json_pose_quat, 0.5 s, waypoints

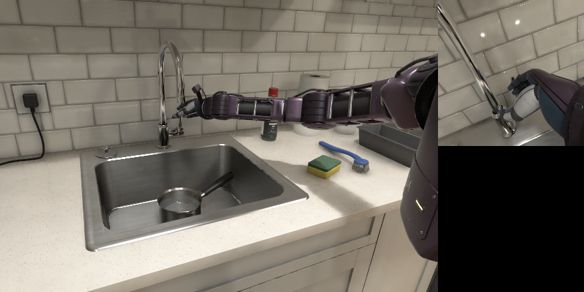R 694 -468 301, 88 12 -46, 19 -97 12, 43, tips 13 10 105, 18 66 105, 3 65 105, -10 69 102, -23 71 91. Camera 238 386 581, 31 -87 -38, -93 -35 3
{"arm": {"position": [0.694, -0.468, 0.301], "rotation": [0.002, 0.846, 0.114, 0.522], "gripper": 0.043, "thumb": [0.013, 0.010, 0.105], "index": [0.018, 0.066, 0.105], "middle": [0.003, 0.065, 0.105], "ring": [-0.010, 0.069, 0.102], "little": [-0.023, 0.071, 0.091]}}

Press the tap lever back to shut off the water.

{"arm": {"position": [0.639, -0.457, 0.315], "rotation": [-0.001, 0.845, 0.118, 0.521], "gripper": 0.081, "thumb": [0.013, -0.010, 0.103], "index": [0.018, 0.102, 0.097], "middle": [0.006, 0.105, 0.100], "ring": [-0.010, 0.089, 0.103], "little": [-0.023, 0.088, 0.086]}}
